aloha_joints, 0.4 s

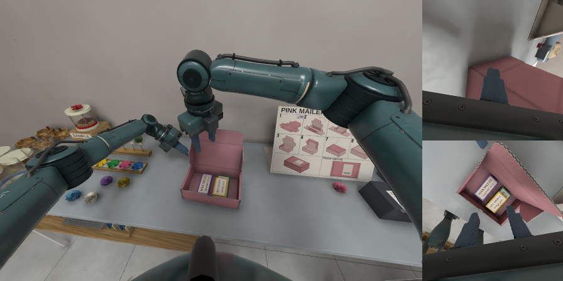R joints 102 13 -86 93 92 -98 38, 450 1 255, 16 -6 -98, 65 -74 15, 48. L joints 75 20 -84 40 132 -80 -5, 581 80 90, -20 -74 -64, -17 -62 77, 0. Torso joints 381. Base. Camera 115 -4 521, 79 -3 -61, -4 -100 0
[1.310, 0.348, -1.473, 0.693, 2.302, -1.390, -0.088, 0.00, 1.786, 0.221, -1.498, 1.614, 1.613, -1.710, 0.667, 0.44, 0.381, 0.000, 0.000, 0.000]

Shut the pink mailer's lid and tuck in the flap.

[1.311, 0.350, -1.473, 0.698, 2.301, -1.387, -0.086, 0.00, 1.803, 0.055, -1.482, 1.165, 1.568, -1.732, -0.203, 0.38, 0.381, 0.000, 0.000, 0.000]
